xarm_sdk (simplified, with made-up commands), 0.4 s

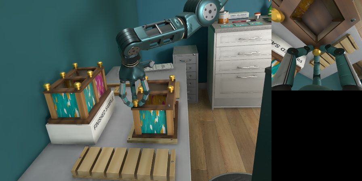R 140 499 156, 0 0 -100, -96 27 0, 23, tips 0 -21 153, 17 10 153, -17 10 153. Base. Camera -560 735 525, 86 -30 -40, -37 -92 -11
arm.set_servo_cartesian([139.8, 498.5, 156.4, 179.8, -0.1, -105.8])
arm.set_gripper_position(132)
arm.move_thumb(0.0, -20.5, 153.0)
arm.move_index(16.6, 9.6, 152.6)
arm.move_middle(-17.0, 9.8, 152.7)
base.move(0.0, 0.0, 0.0)

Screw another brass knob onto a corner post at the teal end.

arm.set_servo_cartesian([139.9, 497.5, 156.7, 179.7, -0.1, -67.7])
arm.set_gripper_position(181)
arm.move_thumb(0.0, -25.0, 152.8)
arm.move_index(20.9, 12.3, 152.5)
arm.move_middle(-20.4, 12.0, 152.4)
